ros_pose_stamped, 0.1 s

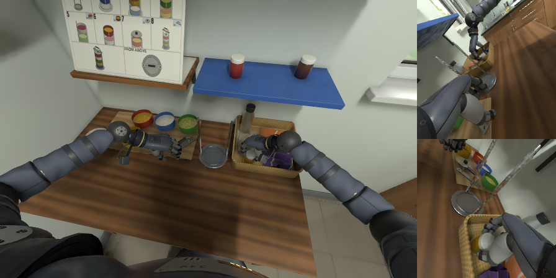R 539 -117 77, 0 1 -100, 67 75 0, 36, tips 15 18 124, 24 67 125, 6 71 125, -10 43 56, -22 42 51. L 458 218 113, 6 -17 -98, -29 94 -18, 40, tips 15 -20 125, 21 -75 125, 4 -75 125, -13 -75 122, -28 -77 109. Base. Head 8 52. Camera 125 11 698, 61 9 -79, 14 -99 0
right_pose: {position: {x: 0.5387, y: -0.1165, z: 0.0772}, orientation: {x: -0.356, y: -0.934, z: -0.003, w: 0.001}}
right_gripper: {position: 0.0364}
right_thumb: {thumb_x: 0.0150, thumb_y: 0.0175, thumb_z: 0.1242}
right_index: {index_x: 0.0240, index_y: 0.0666, index_z: 0.1248}
right_middle: {middle_x: 0.0056, middle_y: 0.0712, middle_z: 0.1253}
right_ring: {ring_x: -0.0105, ring_y: 0.0433, ring_z: 0.0557}
right_little: {little_x: -0.0220, little_y: 0.0420, little_z: 0.0510}
left_pose: {position: {x: 0.4579, y: 0.2184, z: 0.1128}, orientation: {x: -0.149, y: 0.985, z: -0.088, w: 0.015}}
left_gripper: {position: 0.0400}
left_thumb: {thumb_x: 0.0146, thumb_y: -0.0196, thumb_z: 0.1246}
left_index: {index_x: 0.0214, index_y: -0.0746, index_z: 0.1252}
left_middle: {middle_x: 0.0042, middle_y: -0.0748, middle_z: 0.1249}
left_ring: {ring_x: -0.0128, ring_y: -0.0750, ring_z: 0.1218}
left_little: {little_x: -0.0280, little_y: -0.0770, little_z: 0.1089}
base: {forward: 0.0000, left: 0.0000, turn_left: 0.000}
head: {pan: 0.140, tilt: 0.908}

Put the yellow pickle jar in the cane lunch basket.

right_pose: {position: {x: 0.5388, y: -0.1165, z: 0.0755}, orientation: {x: -0.356, y: -0.934, z: -0.003, w: 0.001}}
right_gripper: {position: 0.0214}
right_thumb: {thumb_x: 0.0160, thumb_y: 0.0438, thumb_z: 0.1174}
right_index: {index_x: 0.0218, index_y: 0.0556, index_z: 0.1215}
right_middle: {middle_x: 0.0054, middle_y: 0.0578, middle_z: 0.1211}
right_ring: {ring_x: -0.0107, ring_y: 0.0436, ring_z: 0.0554}
right_little: {little_x: -0.0213, little_y: 0.0411, little_z: 0.0516}
left_pose: {position: {x: 0.4578, y: 0.2184, z: 0.1129}, orientation: {x: -0.149, y: 0.985, z: -0.088, w: 0.015}}
left_gripper: {position: 0.0403}
left_thumb: {thumb_x: 0.0147, thumb_y: -0.0199, thumb_z: 0.1246}
left_index: {index_x: 0.0213, index_y: -0.0746, index_z: 0.1252}
left_middle: {middle_x: 0.0043, middle_y: -0.0749, middle_z: 0.1249}
left_ring: {ring_x: -0.0127, ring_y: -0.0751, ring_z: 0.1218}
left_little: {little_x: -0.0279, little_y: -0.0772, little_z: 0.1089}
head: {pan: 0.142, tilt: 0.908}
